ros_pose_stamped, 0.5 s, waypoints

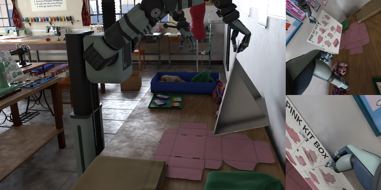R 629 -140 403, -17 -1 -99, 99 1 -17, 0, tips 13 31 104, 18 41 105, 4 41 105, -11 40 102. L 393 238 351, 0 0 -100, -65 76 0, 81, tips 13 10 103, 18 -89 104, 3 -89 105, -11 -90 102. Base. Camera 536 -1314 577, -24 93 -29, 97 23 -4
right_pose: {position: {x: 0.6285, y: -0.1396, z: 0.4025}, orientation: {x: -0.699, y: -0.710, z: 0.063, w: 0.058}}
right_gripper: {position: 0.0000}
right_thumb: {thumb_x: 0.0133, thumb_y: 0.0315, thumb_z: 0.1040}
right_index: {index_x: 0.0178, index_y: 0.0413, index_z: 0.1052}
right_middle: {middle_x: 0.0041, middle_y: 0.0407, middle_z: 0.1047}
right_ring: {ring_x: -0.0107, ring_y: 0.0398, ring_z: 0.1018}
left_pose: {position: {x: 0.3934, y: 0.2378, z: 0.3514}, orientation: {x: 0.348, y: -0.938, z: 0.000, w: 0.002}}
left_gripper: {position: 0.0806}
left_thumb: {thumb_x: 0.0126, thumb_y: 0.0103, thumb_z: 0.1033}
left_index: {index_x: 0.0177, index_y: -0.0890, index_z: 0.1043}
left_middle: {middle_x: 0.0034, middle_y: -0.0895, middle_z: 0.1053}
left_ring: {ring_x: -0.0105, ring_y: -0.0901, ring_z: 0.1021}
base: {forward: 0.0000, left: 0.0000, turn_left: 0.000}

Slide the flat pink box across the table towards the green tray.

right_pose: {position: {x: 0.6280, y: -0.1399, z: 0.4035}, orientation: {x: -0.699, y: -0.710, z: 0.064, w: 0.058}}
right_thumb: {thumb_x: 0.0165, thumb_y: 0.0623, thumb_z: 0.0871}
right_index: {index_x: 0.0152, index_y: 0.0228, index_z: 0.0952}
right_middle: {middle_x: 0.0042, middle_y: 0.0351, middle_z: 0.1013}
right_ring: {ring_x: -0.0099, ring_y: 0.0384, ring_z: 0.1012}
left_pose: {position: {x: 0.4186, y: 0.0905, z: 0.2559}, orientation: {x: 0.242, y: -0.970, z: 0.003, w: 0.003}}
base: {forward: 0.0001, left: 0.0000, turn_left: 0.000}
